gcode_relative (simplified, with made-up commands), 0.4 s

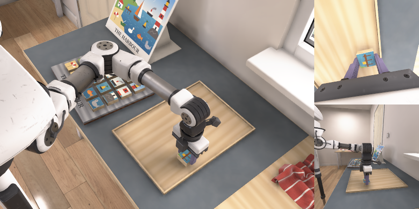R 594 -229 46, 0 0 -100, -8 -100 0, 44. Base. Camera 100 -552 982, 47 44 -76, 71 -71 3

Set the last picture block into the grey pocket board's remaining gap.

G91 G1 X1.9 Y26.6 Z26.7 A0.0 B-0.1 C-4.3 S34.0
